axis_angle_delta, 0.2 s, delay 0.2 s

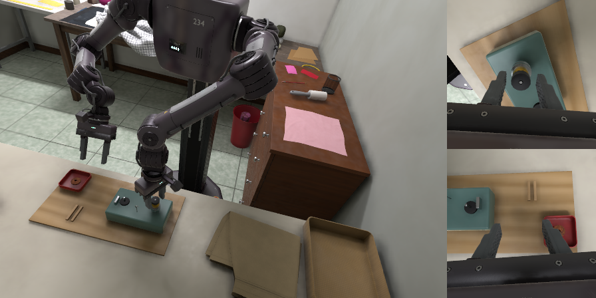R 455 -180 169, 53 10 -84, 18 -98 0, 60. L 492 66 120, 0 1 -100, 93 -37 0, 44. Camera 937 317 840, -73 -11 -67, -30 94 17

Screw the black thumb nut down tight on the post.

right position: 0.0 0.0 0.0
left position: -0.7 1.2 4.3; rotation: -0.24 -0.45 0.86 7.0; gripper: 6.0
